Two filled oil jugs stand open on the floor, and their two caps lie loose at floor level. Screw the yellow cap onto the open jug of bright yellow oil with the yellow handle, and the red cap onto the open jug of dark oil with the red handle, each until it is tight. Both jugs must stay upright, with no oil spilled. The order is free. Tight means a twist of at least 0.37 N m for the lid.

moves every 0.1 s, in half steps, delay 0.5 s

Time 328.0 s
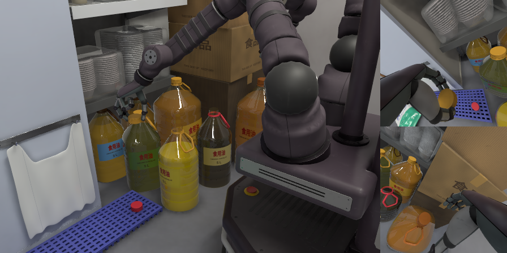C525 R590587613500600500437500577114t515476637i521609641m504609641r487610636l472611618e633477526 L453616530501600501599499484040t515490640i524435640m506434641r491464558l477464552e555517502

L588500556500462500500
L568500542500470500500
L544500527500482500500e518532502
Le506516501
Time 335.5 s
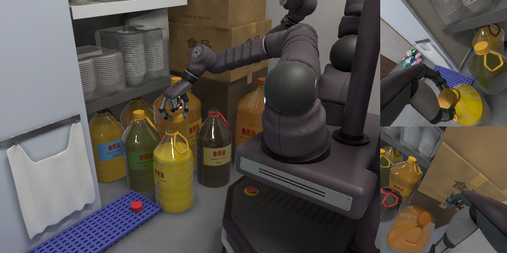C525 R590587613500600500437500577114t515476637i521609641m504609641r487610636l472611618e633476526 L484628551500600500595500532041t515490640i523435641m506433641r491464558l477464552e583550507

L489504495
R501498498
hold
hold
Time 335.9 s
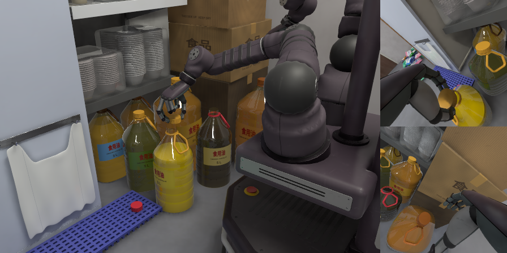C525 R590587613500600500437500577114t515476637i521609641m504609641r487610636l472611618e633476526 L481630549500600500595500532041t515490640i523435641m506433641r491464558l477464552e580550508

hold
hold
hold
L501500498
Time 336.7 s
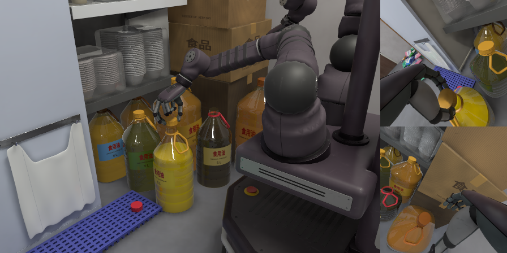C525 R590587613500600500437500577114t515476637i521609641m504609641r487610636l472611618e633476526 L479631548500600500595500532041t515490640i523435641m506433641r491464558l477464552e579551509

L500512500
L501512498
L501512498
L501512498
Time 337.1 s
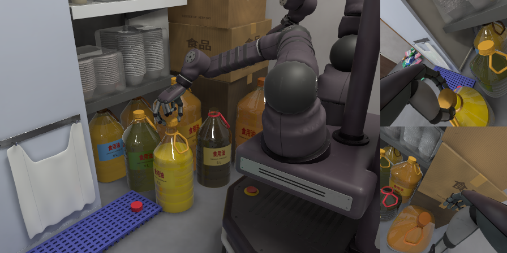C525 R590587613500600500437500577114t515476637i521609641m504609641r487610636l472611618e633476526 L479632548500600500595500532041t515490640i523435641m506433641r491464558l477464552e579551509

L501512498
L498512499
L498510499
L498508499
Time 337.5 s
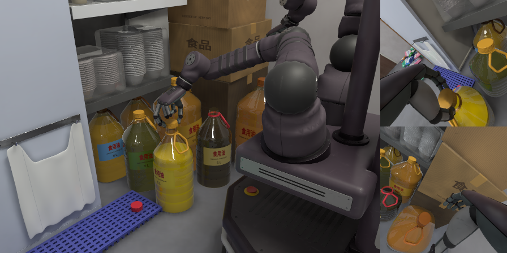C525 R590587613500600500437500577114t515476637i521609641m504609641r487610636l472611618e633476526 L479634549500600500595500532041t515490640i523435641m506433641r491464558l477464552e579552509

hold
L501500498
hold
hold
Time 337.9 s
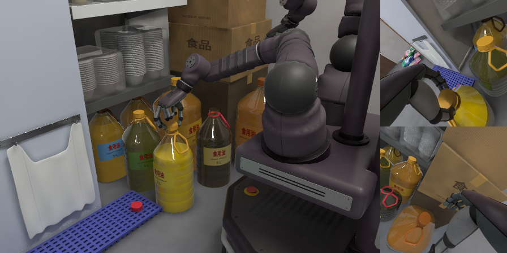C525 R590587613500600500437500577114t515476637i521609641m504609641r487610636l472611618e633476526 L479636548500600500595500532041t515490640i523435641m506433641r491464558l477464552e578554509

hold
hold
L501500498
L501502498
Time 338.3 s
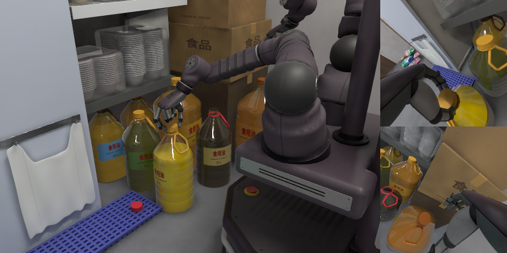C525 R590587613500600500437500577114t515476637i521609641m504609641r487610636l472611618e633476526 L479637549500600500595500532041t515490640i523435641m506434641r491464558l477464552e579554509

L501504498
hold
L500498500
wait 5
L501498498500502500500
L501498498500514500500
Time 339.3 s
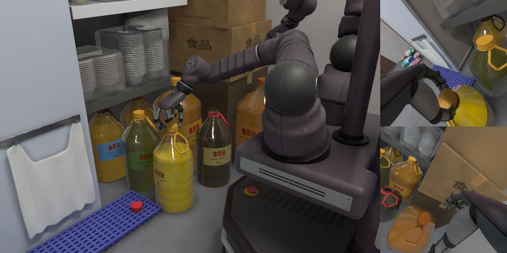C525 R590587613500600500437500577114t515476637i521609641m504609641r487610636l472611618e633476526 L479637549500600500595500532041t515490640i523435641m506434641r491464558l477464552e578554509

L501498498500530500500
L502498501500552500500
L502500501500570500500
L503500502500582500500
L504498500502586501500
L506500499502588501500
L506500499500588500500
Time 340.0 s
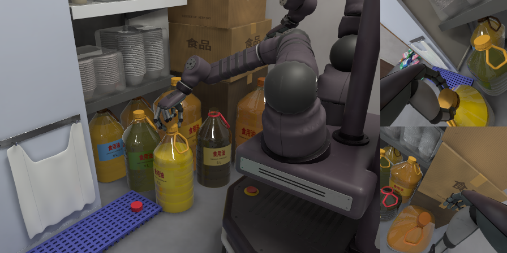C525 R590587613500600500437500577114t515476637i521609641m504609641r487610636l472611618e633476526 L479637549500600500597500523041t516490640i523435641m506434641r491464558l477464552e580551509

L507500497500588500500t498491499i500506498
L507500497500588500500
L507498497501588498500
L507498497501588498500
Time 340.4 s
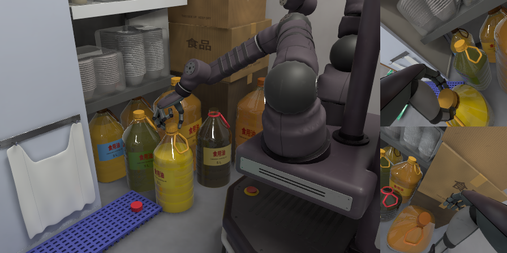C525 R590587613500600500437500577114t515476637i521609641m504609641r487610636l472611618e633476526 L479637549500600500597500478041t516490640i523435641m506434641r491464558l477464552e573533507

L507498497501588498500
L508498495501590498500
L508498495501590498500
L506498494501590498500
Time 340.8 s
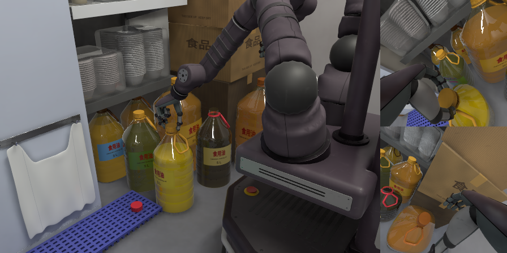C525 R590587613500600500437500577114t515476637i521609641m504609641r487610636l472611618e633476526 L480637549499600499575500433041t516489639i524434641m506433641r491464558l477464552e544512498

L506498494501588498500t503493500i499507498m500507498
L505498491501588498500
L501498491500588500500t505492500m500508498
L499498490500588500500
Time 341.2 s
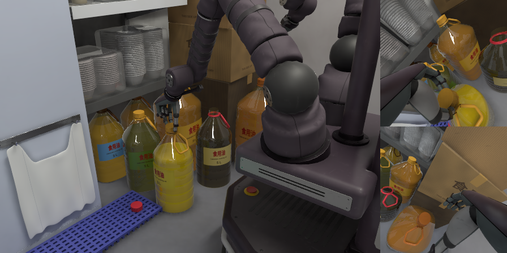C525 R590587613500600500437500577114t515476637i521609641m504609641r487610636l472611618e633476526 L481637549499600499527499404041t513489639i524434640m506432641r491464558l477464552e514506482

L496496491500588500500
L497496489498588499500
L497498489498588499500
L499498490498586499500
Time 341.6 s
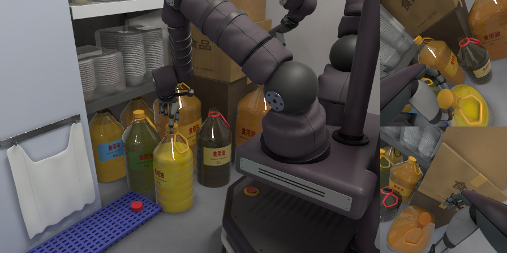C525 R590587613500600500437500577114t515476637i521609641m504609641r487610636l472611618e633477526 L482637549498600499477499403041t513490640i524436640m506433641r491464558l477464552e488515462

L497498489498576499500
L497500489498562499500
L496500491497542498500
L498500492
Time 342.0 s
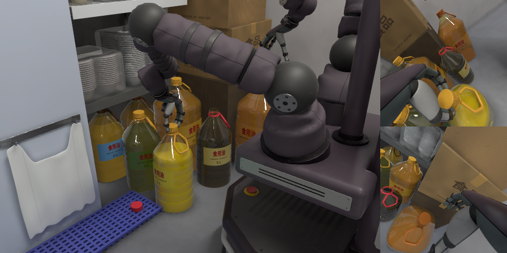C525 R590587613500600500437500577114t515476637i521609641m504609641r487610636l472611618e633477526 L481637549496600500437498422041t514490640i524436640m506434641r491464558l477464552e474535452

hold
hold
hold
Lt502492499i499504499m500505498
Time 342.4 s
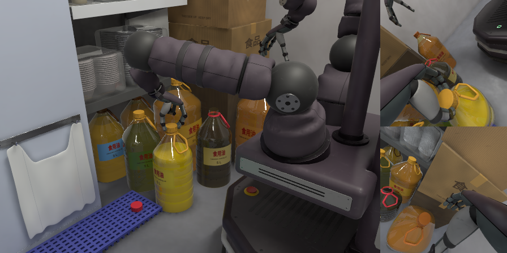C525 R590587613500600500437500577114t515476637i521609641m504609641r487610636l472611618e633476526 L481637548496600503411498454041t515490640i524435640m506434642r491464558l477464552e473546455

L498496492t501497500i500502500m500502500
L498484492t500501500i500499500m500499500
L500470493t500503500i500497500m500497500
L500454493t500505500i500495499m500496499
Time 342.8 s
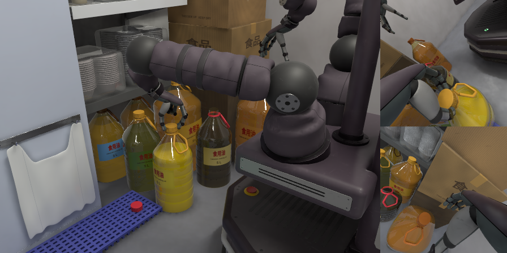C525 R590587613500600500437500577114t515476637i521609641m504609641r487610636l472611618e633476526 L481637548497600502408498460041t515490640i524435640m506434642r491464558l477464552e473547456

L501446494t500514499i500481499m500482498r500502505l500502504
L502450497t500515499i500478500m500478498r500504508l501503506
L501462498t500509499i500484500m500484499r500504508l501503507
L503476499t500502500m500495500r500502506l500501506
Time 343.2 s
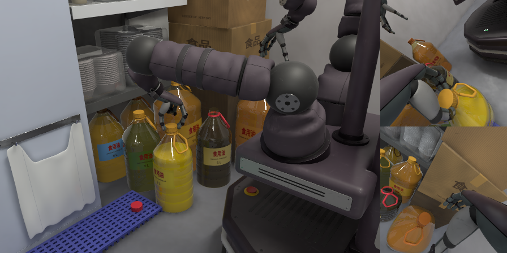C525 R590587613500600500437500577114t515476637i521609641m504609641r487610636l472611618e633476526 L481636548497600502408498460043t515491640i524434641m506431642r491464558l477464552e473546456

L501488498i500499500r500500504l500501504
Lr500500503l500501503
hold
hold
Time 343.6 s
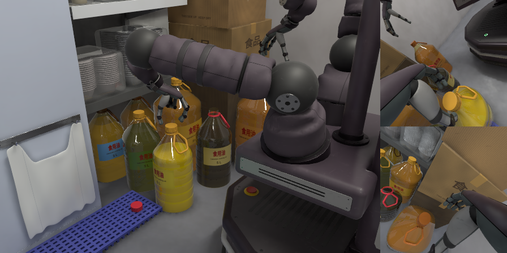C525 R590587613500600500437500577114t515476637i521609641m504609641r487610636l472611618e633476526 L481628547497600501408498460078t515505639i524413640m506411640r491467564l478467557e474541454

hold
hold
L500498500500492500500t500489500i500511500m501512500
L500500500500484500500t500496501i500502501m500502500
